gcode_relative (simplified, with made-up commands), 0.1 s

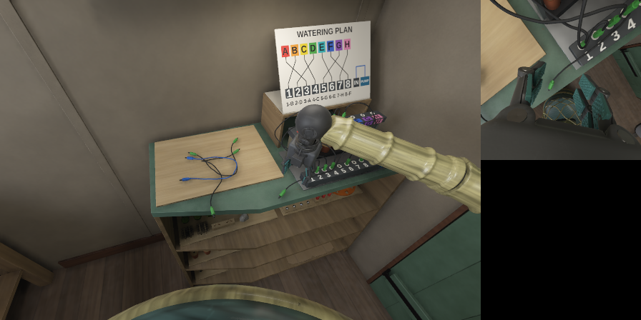R 650 -75 985, 18 0 -98, -41 -91 -7, 62. Base. Camera 131 16 1520, 70 14 -70, 20 -98 0

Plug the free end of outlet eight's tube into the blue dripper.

G91 G1 X0.0 Y6.4 Z-13.3 A0.0 B2.6 C-1.1 S65.8
